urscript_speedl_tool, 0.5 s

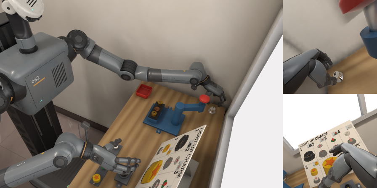R -6 748 430, 73 45 52, 59 -4 -80, 96, tips 17 -13 122, 29 106 124, 6 107 125, -18 107 121. L 449 861 808, 18 98 -6, -92 19 33, 41, tips 17 -18 124, 26 -75 124, 6 -75 125, -13 -40 66. Base. Camera 932, 5 71 70, 100 -6 0

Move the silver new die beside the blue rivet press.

speedl(in_tool([0.000, 0.000, 0.000, 0.00, 0.00, 0.00]), a=5) # right
rq_move(0) # right
set_thumb([0.000, 0.000, 0.000]) # right
set_index([0.000, 0.000, 0.000]) # right
set_middle([0.000, 0.000, 0.000]) # right
set_ring([0.000, 0.000, 0.000]) # right
speedl(in_tool([-0.003, -0.010, 0.041, -0.02, -0.01, 0.00]), a=5) # left
rq_move(146) # left
set_thumb([0.000, 0.000, 0.000]) # left
set_index([0.000, 0.000, 0.000]) # left
set_middle([0.000, 0.000, 0.000]) # left
set_ring([0.000, 0.000, 0.000]) # left
set_base([0.000, 0.000, 0.000])
